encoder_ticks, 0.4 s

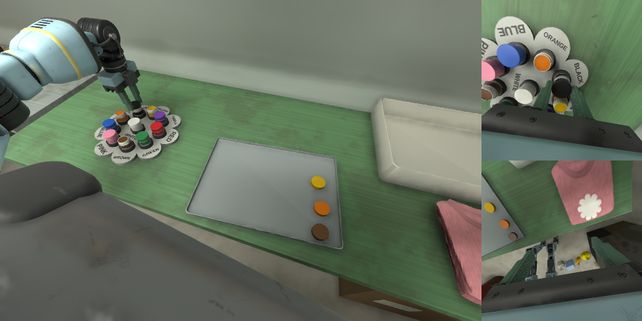R joints 146 65 -98 121 -69 100 -123, 394 -303 1083, 0 0 -100, 0 -100 0, 110. L joints 109 63 -82 55 -93 89 -88, 539 604 914, 0 0 -100, 99 16 0, 36. Torso joints 414. Base. Head 25 52. Camera 178 32 1314, 56 26 -78, 42 -91 0
3712,2787,931,3429,1264,3184,652,110,3285,2763,1110,2679,987,3063,1043,36,414,0,0,2048,2332,2636

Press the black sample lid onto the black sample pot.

3711,2784,931,3426,1264,3184,653,110,3260,2756,1108,2665,992,3036,1036,29,414,0,0,2048,2331,2636
